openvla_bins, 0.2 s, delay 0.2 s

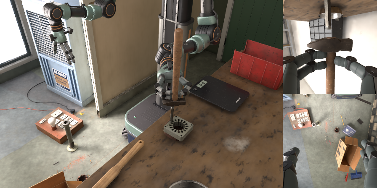R -406 -197 1323, 1 78 63, 74 41 -53, 126, tips 0 -75 146, 12 74 147, -12 74 147. L 109 8 836, 6 70 -71, 100 -9 -1, 11, tips 0 16 129, 12 -13 130, -12 -12 130. Camera 1562, -1 -78 -62

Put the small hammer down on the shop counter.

128 128 128 128 128 128 255 128 128 128 128 128 128 128 128 128 145 122 129 147 108 132 0 128 128 128 128 128 128 128 128 128
